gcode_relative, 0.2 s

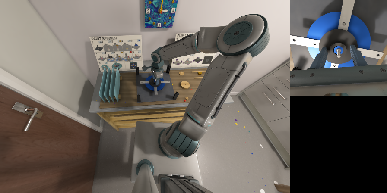R 486 98 79, 0 0 -100, 94 35 0, 54. Base. Camera -9 154 660, 51 3 -86, 5 -100 0

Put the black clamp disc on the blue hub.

G91 G1 X5.0 Y-12.5 Z10.0 A0.5 B0.1 C-3.2 S53.7
